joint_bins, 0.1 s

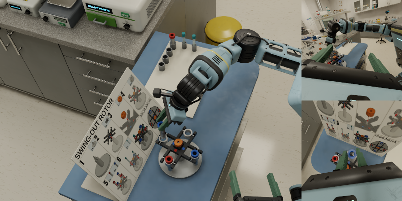R joints 124 31 -84 80 -106 77 43, 680 -167 1111, 54 8 -84, 13 -99 0, 27. L joints 70 38 -13 120 115 -65 135, 425 116 1226, 6 -100 -7, -93 -3 -37, 110. Torso joints 430. Base. Camera 616 591 2296, 7 -59 -81, -99 4 -11

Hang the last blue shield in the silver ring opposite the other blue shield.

127 128 128 128 128 128 127 43 128 128 128 128 128 128 128 255 128 128 128 128
